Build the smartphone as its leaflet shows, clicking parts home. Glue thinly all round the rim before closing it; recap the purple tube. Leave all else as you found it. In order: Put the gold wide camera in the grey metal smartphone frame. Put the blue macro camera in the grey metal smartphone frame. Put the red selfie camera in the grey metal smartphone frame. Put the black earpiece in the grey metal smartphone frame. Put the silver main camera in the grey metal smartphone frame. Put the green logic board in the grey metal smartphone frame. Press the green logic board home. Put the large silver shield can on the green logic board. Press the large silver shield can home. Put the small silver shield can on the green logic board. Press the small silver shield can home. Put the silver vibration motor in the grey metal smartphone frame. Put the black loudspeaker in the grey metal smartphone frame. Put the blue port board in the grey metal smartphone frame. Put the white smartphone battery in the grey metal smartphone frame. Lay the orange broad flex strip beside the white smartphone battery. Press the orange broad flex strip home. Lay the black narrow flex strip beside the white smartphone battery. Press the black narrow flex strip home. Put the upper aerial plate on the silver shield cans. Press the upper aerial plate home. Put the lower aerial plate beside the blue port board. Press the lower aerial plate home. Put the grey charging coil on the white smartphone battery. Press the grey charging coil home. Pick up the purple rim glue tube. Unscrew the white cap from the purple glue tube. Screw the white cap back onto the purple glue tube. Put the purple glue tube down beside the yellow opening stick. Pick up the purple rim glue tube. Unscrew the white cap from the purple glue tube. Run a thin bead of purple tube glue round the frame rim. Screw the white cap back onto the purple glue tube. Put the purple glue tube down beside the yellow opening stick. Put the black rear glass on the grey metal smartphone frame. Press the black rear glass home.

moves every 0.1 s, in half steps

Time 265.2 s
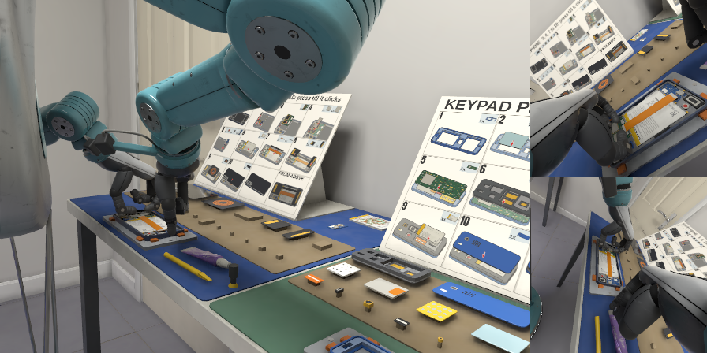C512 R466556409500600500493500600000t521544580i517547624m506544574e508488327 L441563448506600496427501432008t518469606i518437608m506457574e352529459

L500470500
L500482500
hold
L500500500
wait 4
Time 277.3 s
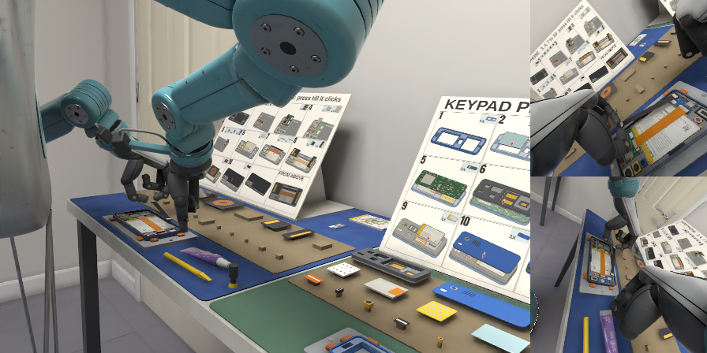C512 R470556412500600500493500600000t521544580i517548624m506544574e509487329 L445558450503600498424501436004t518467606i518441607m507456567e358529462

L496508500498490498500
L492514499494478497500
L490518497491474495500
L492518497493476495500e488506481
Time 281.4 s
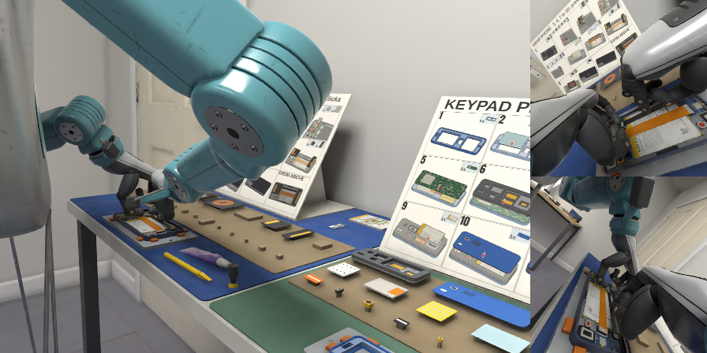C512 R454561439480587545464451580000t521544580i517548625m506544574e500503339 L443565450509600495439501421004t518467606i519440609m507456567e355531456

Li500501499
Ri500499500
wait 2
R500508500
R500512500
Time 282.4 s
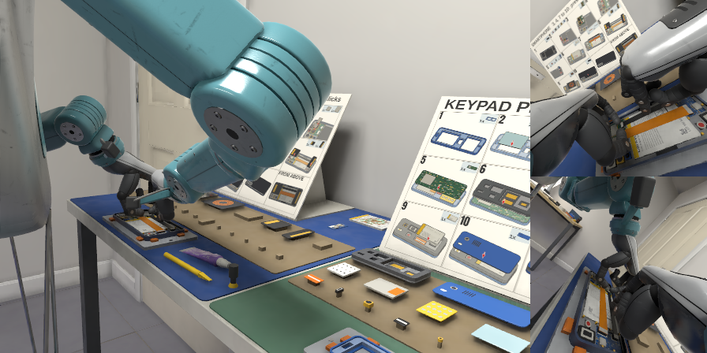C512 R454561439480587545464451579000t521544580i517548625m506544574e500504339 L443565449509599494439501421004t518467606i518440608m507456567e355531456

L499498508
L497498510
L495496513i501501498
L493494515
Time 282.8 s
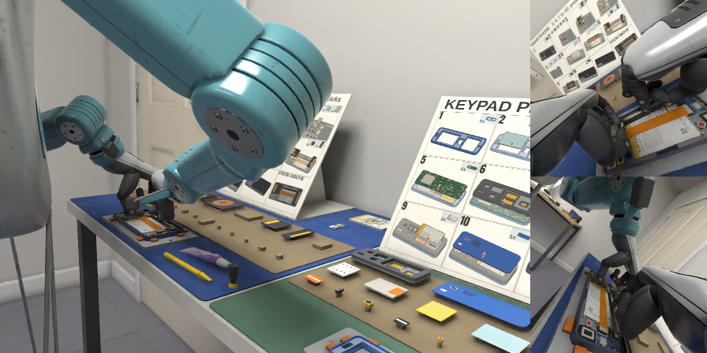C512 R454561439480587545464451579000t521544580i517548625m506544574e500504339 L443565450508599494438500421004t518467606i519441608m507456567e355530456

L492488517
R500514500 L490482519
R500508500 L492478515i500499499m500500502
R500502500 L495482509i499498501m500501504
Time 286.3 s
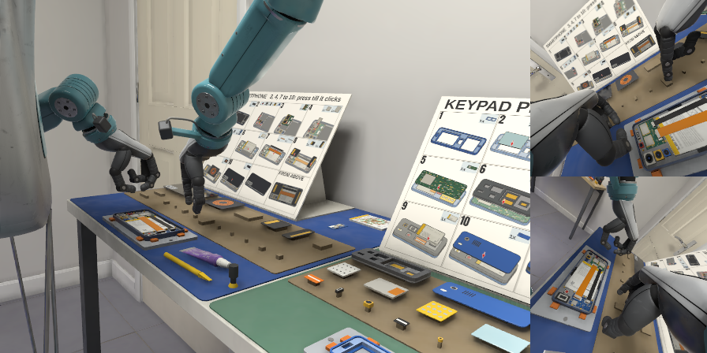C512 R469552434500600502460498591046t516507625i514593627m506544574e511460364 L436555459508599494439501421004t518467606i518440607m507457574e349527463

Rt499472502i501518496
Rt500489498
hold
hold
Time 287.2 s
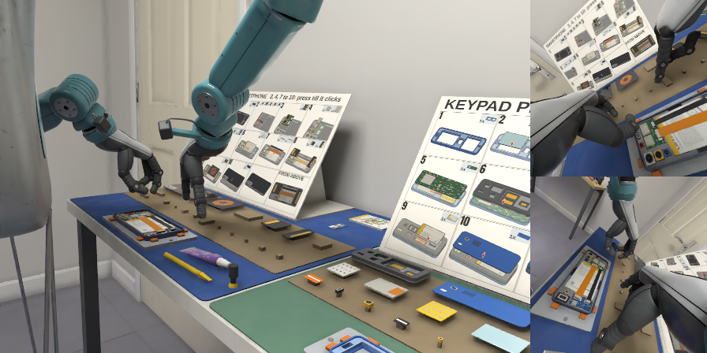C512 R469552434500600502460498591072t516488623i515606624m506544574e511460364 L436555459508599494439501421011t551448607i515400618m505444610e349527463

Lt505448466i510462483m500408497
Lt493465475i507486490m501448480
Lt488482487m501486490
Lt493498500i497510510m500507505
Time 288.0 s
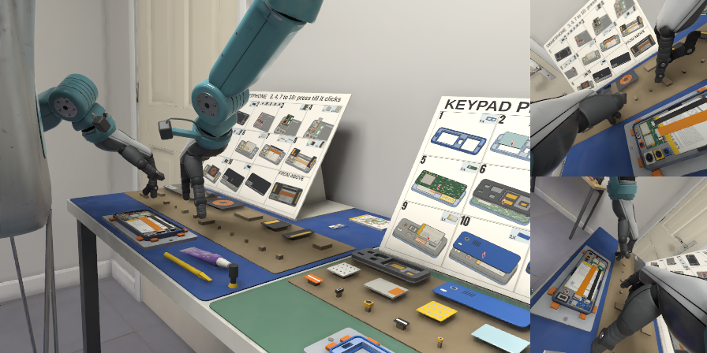C512 R469552434500600502460498591072t516488623i515606624m506544574e511460364 L436555459508599494439501421000t546424587i517427629m504440610e349527463

Lt477531495i500521497m502517466
Lt487516495
Lt494505497i501504499m500501495
R504500500498498500500t499507501i500497501 L500500502t498503497m500500498
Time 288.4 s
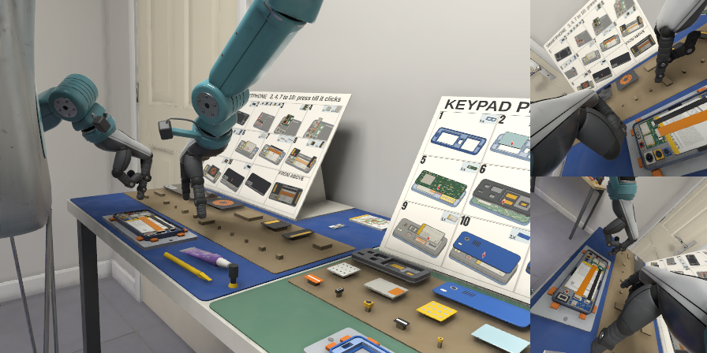C512 R469552434500600502460498591072t516488623i515606624m506544574e511460364 L436555459508599494439501421000t524454582i517448626m506456576e349527463

R521500506498496500500t500513501i500492501 L498500502500508500500t498502499e494492517
R533498511500494500500t500515500i500489502 L494500505500514500500i500502499e489486525
R533498511500494500500t500512495i500488500 L492500505500514500500t498500500
R527498507500494500500t500511489i500487492 L494500503500510500500
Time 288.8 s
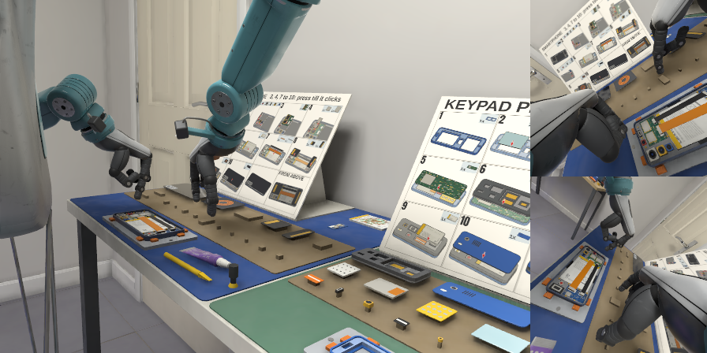C512 R475552436499600501456498590050t516504623i515594626m506544574e509453369 L435555460508600494434501425000t522456581i517452624m506456574e347525467

R523500508500496500500t500512484i500489489 L496500500500508500500i500501500
R523498508500496500500t500506490i501490484 L496500500502508502500i500500501
R523498510502496500500t500504492i500497492e490488517 L496500502502510502500i500501500
R523498508500496500500i500497493e496494504 L496500502500510500500
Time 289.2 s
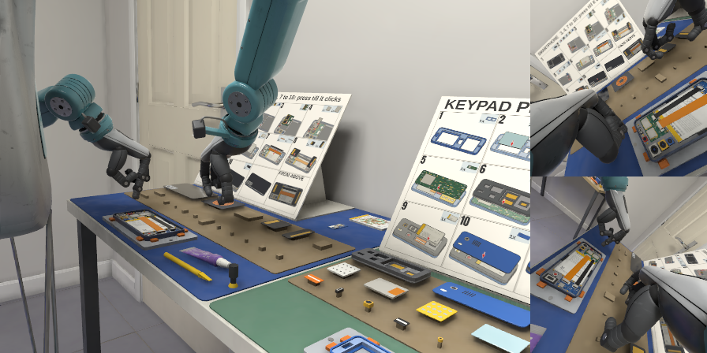C512 R479552438499600502453498588032t516514609i516579610m506544574e506448374 L434555460507600495429501430000t521456581i517452624m506456574e345523468

R521500504t500503499i500499502m500500499e500502500 L496500502500508500500
R527500507498496500500t500500499i500498498m501500500e500502500 L496500502500510500500i500499500
R554500516500490500500i500499498e500510502 L490502505502522500500
R583498526500484498500e500520504 L487502507502532500500
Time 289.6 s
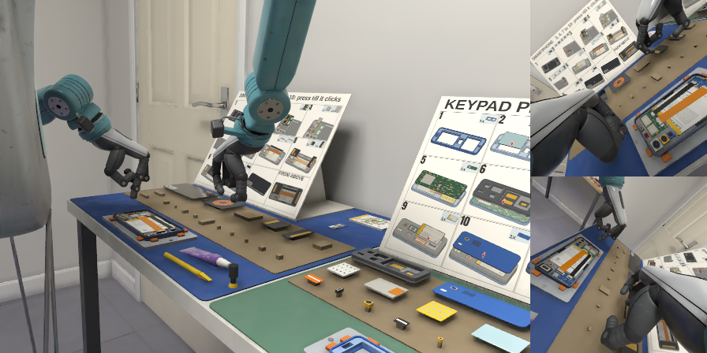C512 R486552440499600502450498586030t516516607i516578608m507544574e506449374 L433555460506600495422501437000t521456581i518454624m506456574e342520472

R598496530500482500500e500534504 L485500510502536502500
R593502526500484500500m499500500e502554504 L485500510502538502500i500498501
R573522521500488500500e500574504 L485500510502538502500
R550540513500492498500e495576507 L483502510502538500500
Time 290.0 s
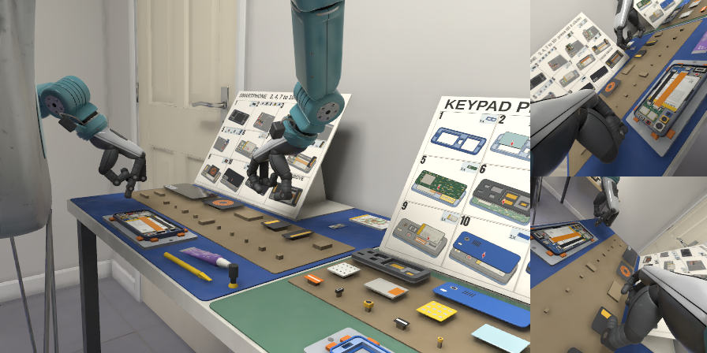C512 R505553445499600501440498580030t516516607i516578607m506544574e506460375 L430556462503600495408501460000t521456581i518453624m506456574e337511481

R525544507500496498500e492566505 L483502508502538500500
R508534503e496548500 L483502508504538502500
R502520500e498524498 L485500508504538502500
L485500510502538502500
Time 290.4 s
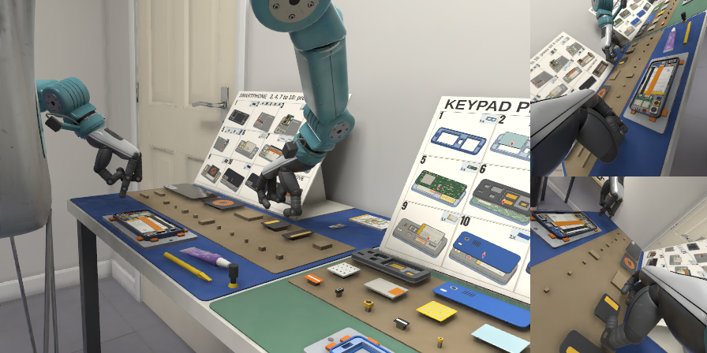C512 R508560446499600501438499579030t516516607i516578607m506544574e505470376 L426556464502600497401501487000t521456581i518452625m506456574e333501488

L483502510502538502500
L483502510502536500500
L485500508502534500500
L489500507502530502500
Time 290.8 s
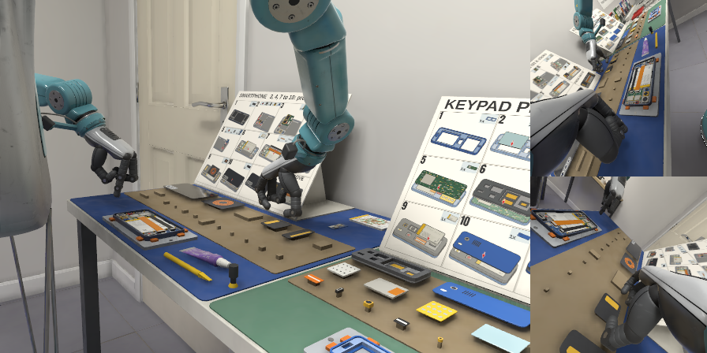C512 R508560446500600501438499579030t516516607i516578607m506544574e505470376 L423556466501600499401501513000t521456581i518452625m506456574e331492493

L491500507500522502500
L492500505500516500500
hold
hold
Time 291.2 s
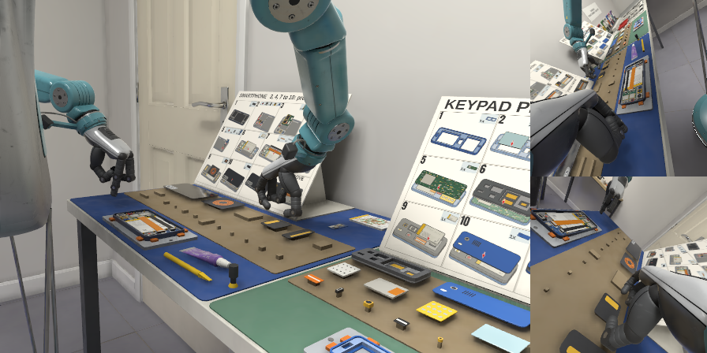C512 R508560446500600501438499579030t516516607i516578607m506544574e505470376 L421556467500600500403500526000t521456581i518452625m506456574e331489495

hold
hold
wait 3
R500512500500498500500
R500524500e496534500
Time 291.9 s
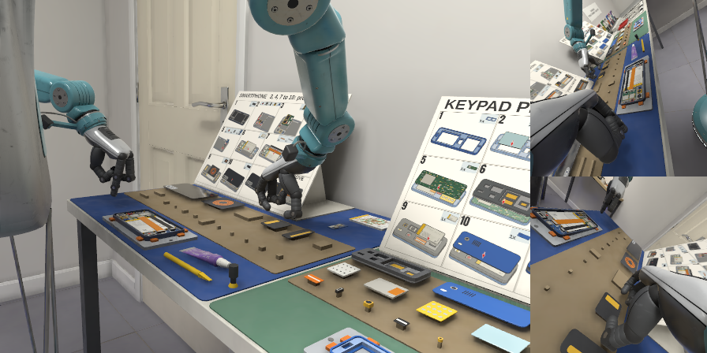C512 R508562446500600501438499578030t516516607i516578607m506544574e505471376 L421556467500600500403500525000t521456581i518452625m506456574e331489495

R500530500500498502500
R502524500
R500514500500498500500
hold
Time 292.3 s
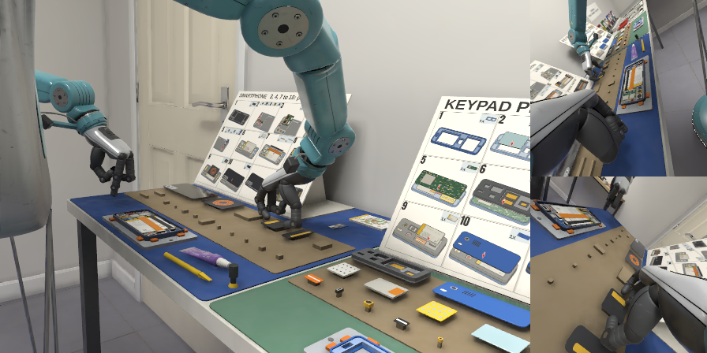C512 R508566446499600501437498578030t516516607i516578607m506544574e503477376 L421556467500600499403500525000t521456581i518452625m506456574e331489495

hold
hold
Rt500505499i500495500
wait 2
Rt501504500i501495500
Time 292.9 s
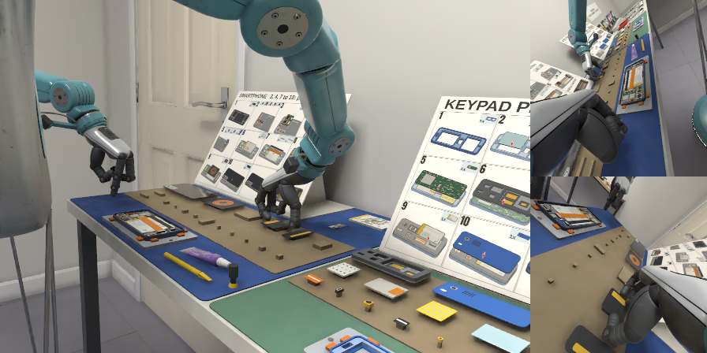C512 R508566446499600501437499578024t516519606i516574608m506544574e503477376 L421556467500600499403500525000t521456581i518452625m506456574e331489495

Rt500500501i500498500m500500499
Rt500501500i500498499m500500497
hold
Rt500502499i500498499m500500497
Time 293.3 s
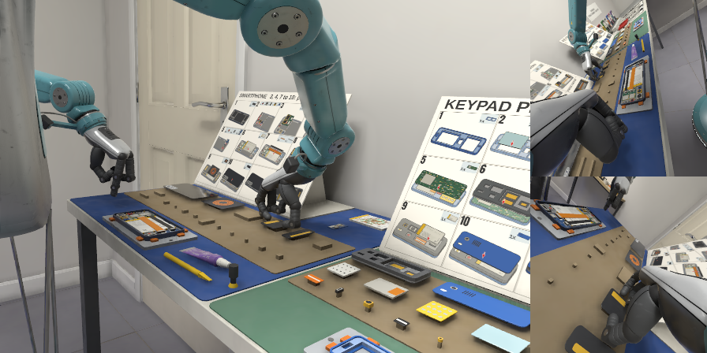C512 R508566446499600501437499578024t516519607i516573607m506544572e503477376 L421556467500600499403500525000t521456581i518452625m506456574e331489495

Rm501500497
hold
Rm500500498
R500496500
R500480500 L493500509
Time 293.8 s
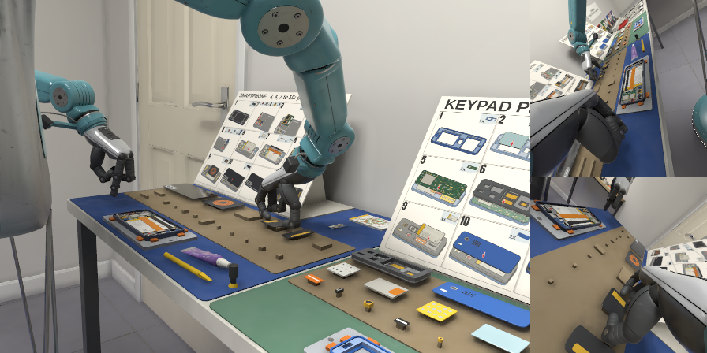C512 R508565446499600501437499578024t517520607i516573607m506544568e503477376 L421556467500600499403501525000t521456581i518452625m506456574e331489495

R496462500e516474484 L486500516
R474454503e520462480 L484502518500502502500
R446458506 L488502515
R420474508 L493500511
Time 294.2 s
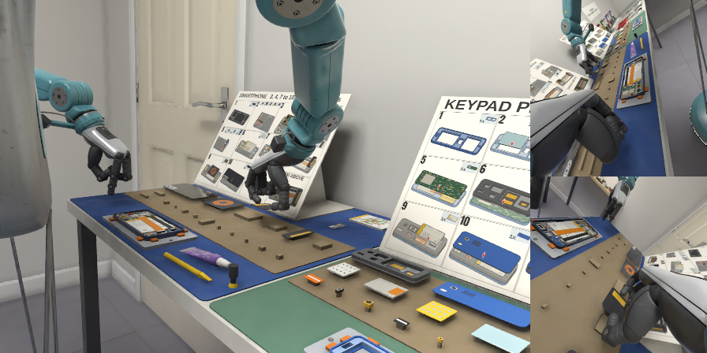C512 R501557447499600501437499578024t517520607i516573607m506544568e507469373 L418556470499600500403500526000t521456581i518452625m506456574e330485496

R404490508
R396498509
R396500509
R398500509e481478534
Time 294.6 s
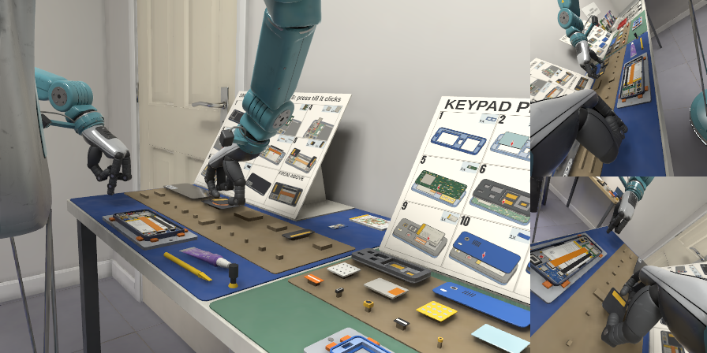C512 R479556448499600501437499578024t517520607i516573607m506544568e505462377 L418556470499600499403500526000t521456581i518452625m506456574e329485496

R398500509
R396500509
R396500509
R396500509
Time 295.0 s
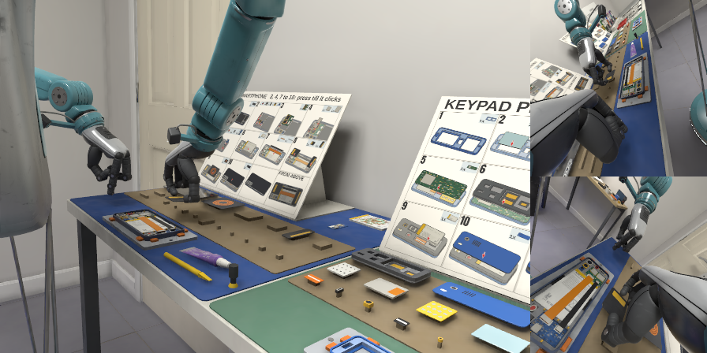C512 R458556450499600501437499578024t517520607i516573607m506544568e498456388 L418556470499600499403500526000t521456581i518452625m506456574e329485496

R400502508
R412512507
R430520505
R460530502
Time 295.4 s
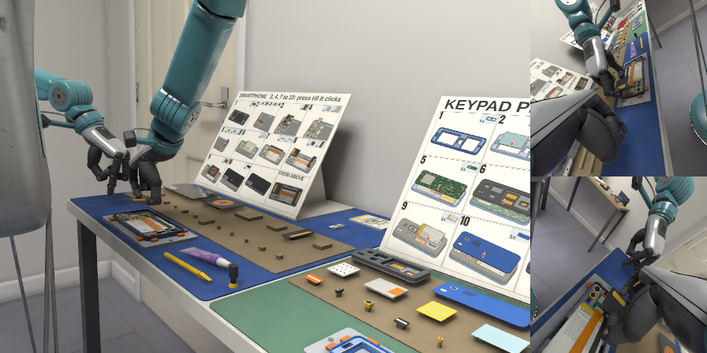C512 R441559451499600501437499578024t517520607i516573607m506544568e486454399 L418556470499600499403500526000t521456581i518452625m506456574e329485496

R486532501e496534504
R498522500
hold
hold
hold
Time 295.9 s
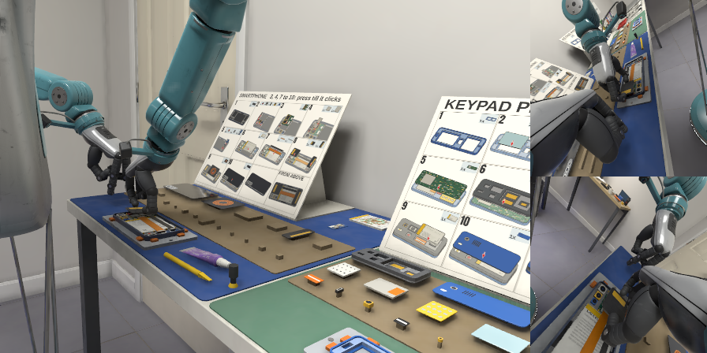C512 R440563451499600501437499578024t517520607i516573607m506544568e486459400 L418556470500600499403500526000t521456581i518452625m506456574e329485496

hold
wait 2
R500502500504498496500
R502504500507496491500
R500506498509494489500
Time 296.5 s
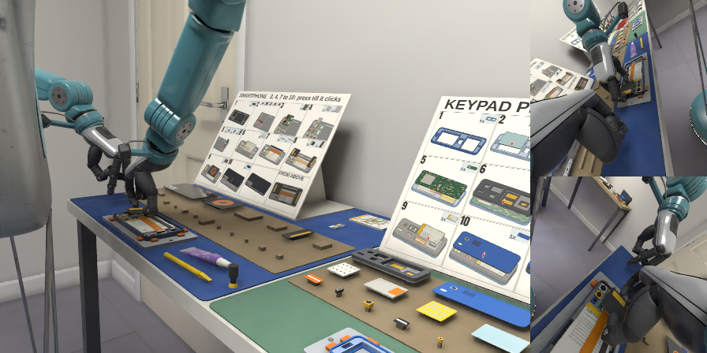C512 R440563451502600504436498577024t517520607i516573607m506544568e485458400 L418556470499600499403500526000t521456581i518452625m506456574e329485496

R500506498509494491500
R500504498505496493500
hold
hold
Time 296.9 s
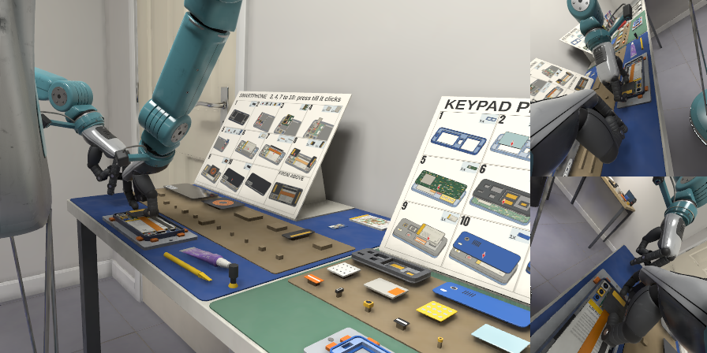C512 R441564451507599508434498575024t517520607i516573607m506544568e484458401 L418556470499600499403500526000t521456581i518452625m506456574e329485496

Ri500498500
Rt500501500i500499500e509508493
Rt500499500i500501500
Rt500498500i500502500
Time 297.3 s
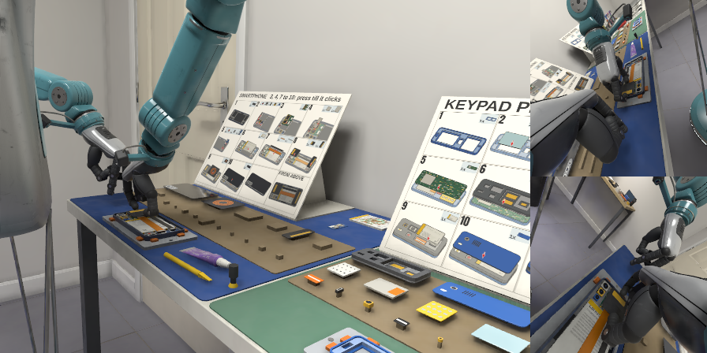C512 R441564451507599508434499575024t517520607i516574608m506544568e485459400 L418556470499600499403500526000t521456581i518452625m506456574e329485496

Rt499497500i500503500
Rt498497501i500503500
Rt498497501i500503500
Rt500498500m500500502
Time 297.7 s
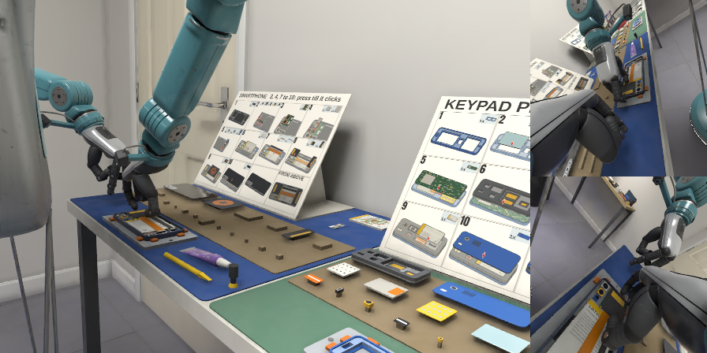C512 R441564451507599508434498575029t515516607i516577608m506544568e485459400 L418556470499600499403500526000t521456581i518452625m506456574e329485496

Rm500500504
Rm500500505
hold
hold
R500498500m500500501
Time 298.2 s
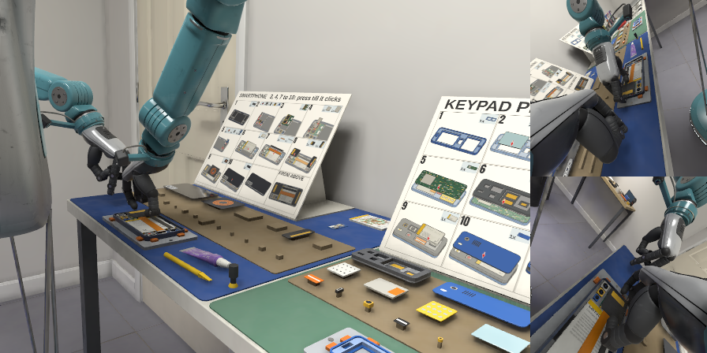C512 R441564451507599508434498575030t516516607i516578608m506544573e485459400 L418556470499600499403500526000t521456581i518452625m506456574e329485496

R500488500e509496493
R500476500e509486493
R500470498
R500472500
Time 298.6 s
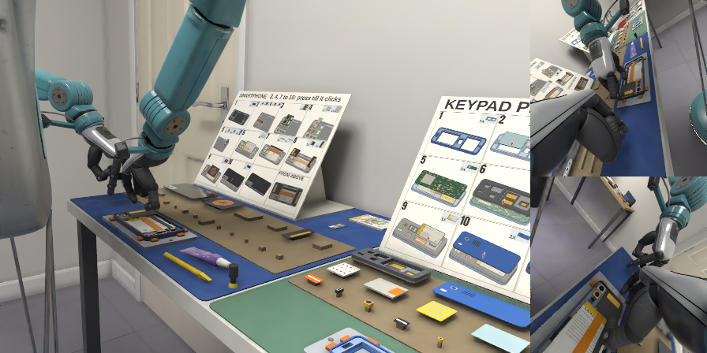C512 R441560451507599508434498575030t516516607i516578608m506544574e486456399 L418556470499600499403500526000t521456581i518452625m506456574e329485496

R500482500
hold
hold
hold
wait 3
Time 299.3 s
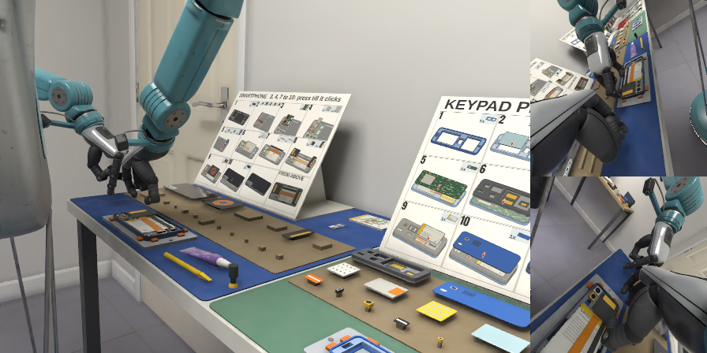C512 R441558451507599508434498575030t516516607i516578608m506544574e486454399 L418556470499600499403500526000t521456581i518452625m506456574e329485496

R520500496t501505499i500495500 L513500489502502500500
R543500489498500502500t501510499 L528500475502504500500
R569498483t500505500i500495500 L544498461500506500500
R584498479498502502500t500503500i500495500 L555496452500508500500
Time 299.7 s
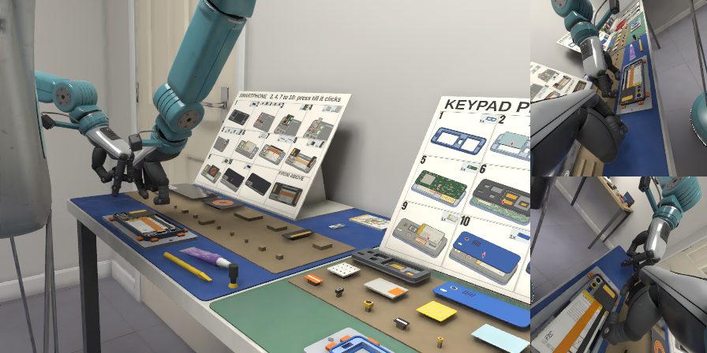C512 R448557449506600507434498575021t517523606i516573608m506544574e492454394 L423556466500600500404500529000t521456581i518452625m506456574e334491495

R596498478498502502500i500495500 L563496447500508500500
R602500475496502504500 L565496447500508500500
R604500475t500501500i500498500 L555498452500506500500
R604498475498502502500t500499500 L542502463500506498500
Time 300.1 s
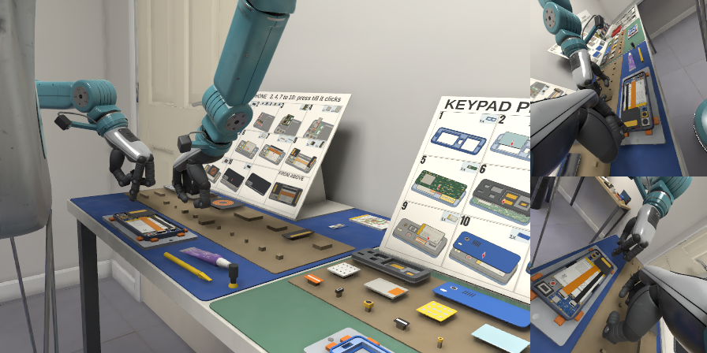C512 R469557444503600506435498576018t516523606i517569608m506544574e502455382 L436556455499600500406499534000t521456581i518452625m506456574e347504492

R602498475496502502500t500501499i500498499m500500498 L526512477
R602498475496502502500t501500500i500499500m500500501 L511522491
R602498475498502502500t500502499i500498499m500500499 L502524498
R602498477498502502500t501501500i500501500m500500501e518522462 L500520500500500500500
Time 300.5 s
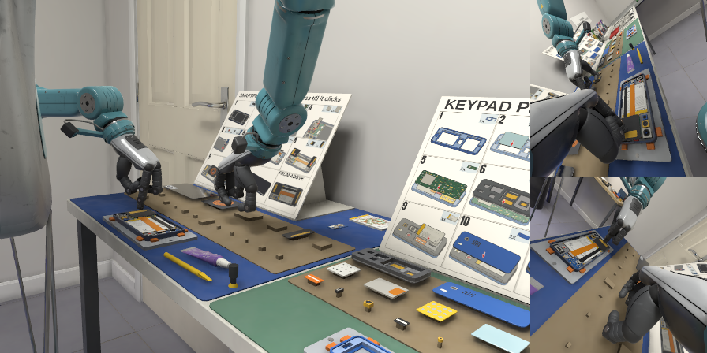C512 R491557439502600504436498577017t517524606i517568607m506543574e508457372 L439559453500600500406500535000t521456581i518452625m506456574e351508490

R602498477496500502500t500501500i500499500e516534460 L500514500
R600500475496502502500t500501501i500501501e514546460 L498514500
R594502476496502502500e509548467 L498516500i499498500
R582504479498502502500e502546482 L496520502
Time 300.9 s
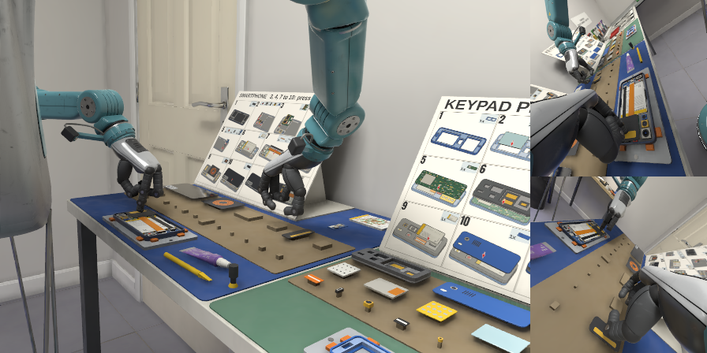C512 R511556434499600502436498577016t517525607i517568608m506544574e511466364 L440560452501600500407501536000t521456581i518455624m506456574e351508489

R553516488e495544494 Li499497501
R524526496e494536503 L494514503i499497501
R504522502 L494500503
L494484503i499496502
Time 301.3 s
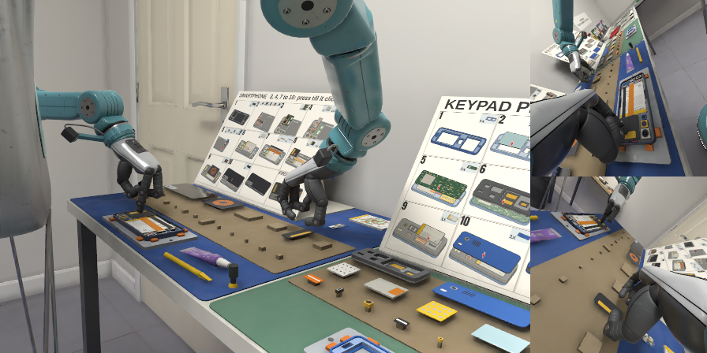C512 R518561433499600501437498577015t517525607i517568608m506544574e510473364 L440560452500600500407501536000t521456581i518454624m506456574e351508489

L498472496502498502500i499496501
L498470484502496500500i499498501
L498484464500492500500i500499500
L497498450498488500500i500501500
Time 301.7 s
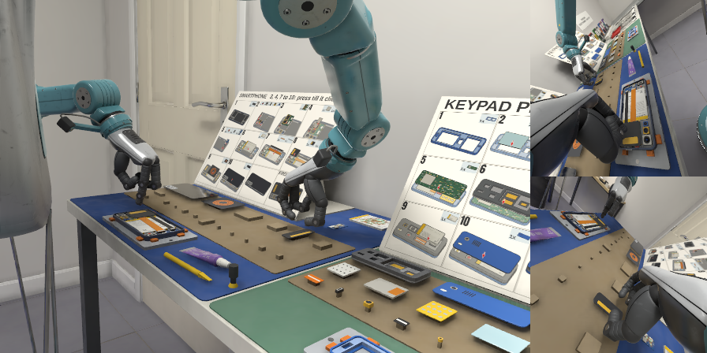C512 R518560433499600501437498577015t517525607i517568608m506544574e510473364 L439556449500600500405500533000t521456581i517451625m506456574e352509489

L497504450500488500500
L496504464500490500500i500501500
L498502482
L499502494
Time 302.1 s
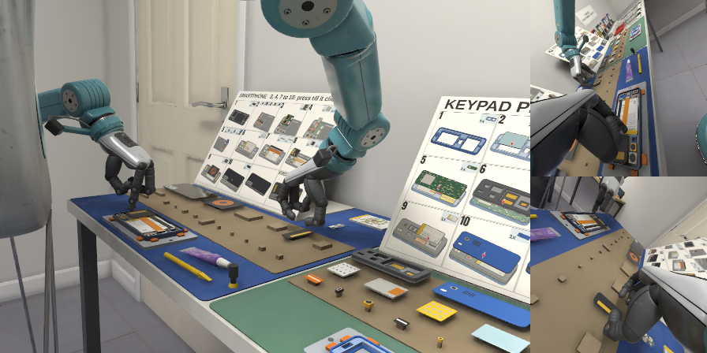C512 R518560433499600501437498577015t517525607i517568608m506544574e510473364 L439556441500600500403500526000t521456581i517452625m506456574e353514484

hold
hold
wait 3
R500512500
R498524500
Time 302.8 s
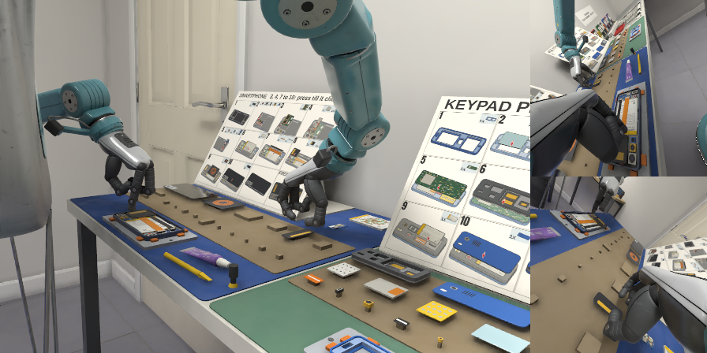C512 R518561433499600501437498577015t517525607i517568608m506544574e509474364 L439556441500600500403500526000t521456581i517452624m506456574e353515484

R498528500
R498524500
hold
R500506498498500500500
